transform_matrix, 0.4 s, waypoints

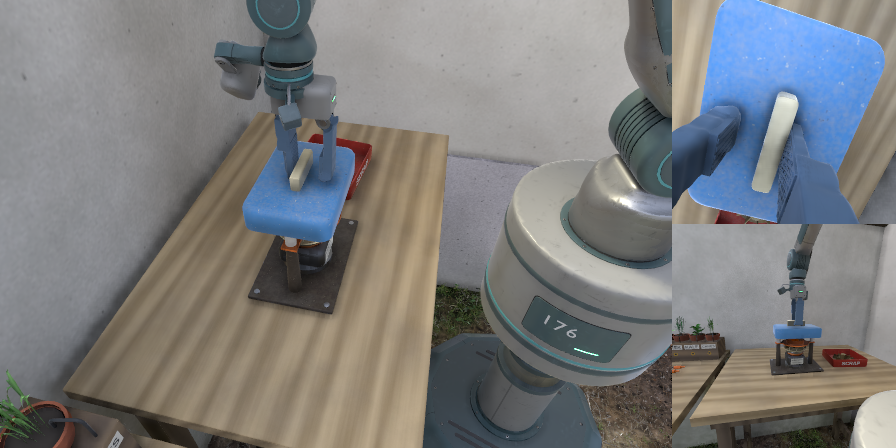R 270 -467 206, 0 1 -100, 32 -95 0, 38. Base. Camera 711 -124 620, -61 -38 -69, -52 85 0
matrix: 0.948 0.317 0.005 0.270 0.317 -0.948 0.006 -0.467 0.006 -0.004 -1.000 0.206; gripper: 0.038
base: 0.000 0.000 0.000

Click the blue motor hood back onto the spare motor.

matrix: 0.948 0.317 0.004 0.270 0.317 -0.948 0.010 -0.469 0.007 -0.009 -1.000 0.271
